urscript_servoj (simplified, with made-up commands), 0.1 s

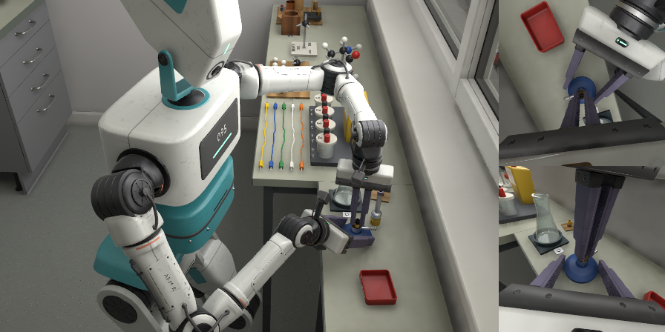R joints 27 12 -57 107 -155 52 6, 442 157 17, 43 74 -52, 86 -51 0, 82. L joints 82 39 -84 105 -96 93 -19, 443 158 57, 0 0 -100, -100 -9 0, 11. Torso joints 311. Base. Camera 542 -867 967, -29 75 -60, 94 35 -1
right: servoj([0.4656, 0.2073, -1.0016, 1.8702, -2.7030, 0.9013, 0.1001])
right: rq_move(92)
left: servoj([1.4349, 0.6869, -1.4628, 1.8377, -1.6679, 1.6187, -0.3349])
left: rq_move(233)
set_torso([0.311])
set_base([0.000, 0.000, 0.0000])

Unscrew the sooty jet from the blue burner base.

right: servoj([0.4687, 0.2062, -0.9999, 1.8750, -2.7018, 0.9086, 0.1024])
right: rq_move(112)
left: servoj([1.4541, 0.6876, -1.4788, 1.8375, -1.6544, 1.6118, 0.1115])
left: rq_move(255)
set_torso([0.308])
set_base([0.000, 0.000, -0.0001])
